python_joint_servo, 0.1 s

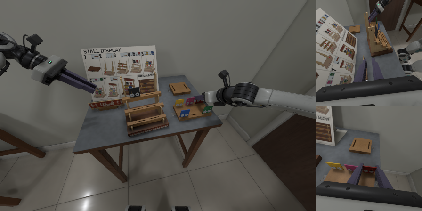R joints 89 58 -101 108 -135 45 59, 623 -238 860, 73 16 -66, 21 -98 0, 47. L joints 70 57 -45 72 -68 93 -61, 545 301 972, 15 -69 -70, -98 -22 0, 20. Torso joints 272. Base. Head 1 44. Camera 152 1 1245, 72 1 -69, 1 -100 0
right.servo_j([1.552, 1.015, -1.759, 1.888, -2.358, 0.786, 1.026])
right.gripper.move(0.047)
left.servo_j([1.219, 0.998, -0.791, 1.258, -1.184, 1.618, -1.064])
left.gripper.move(0.020)
torso.move(0.272)
base.move(0.000, 0.000, 0.000)
head.move(0.010, 0.767)

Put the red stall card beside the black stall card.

right.servo_j([1.648, 1.030, -1.757, 1.915, -2.247, 0.838, 0.970])
right.gripper.move(0.036)
left.servo_j([1.209, 0.997, -0.782, 1.260, -1.188, 1.618, -1.065])
torso.move(0.274)
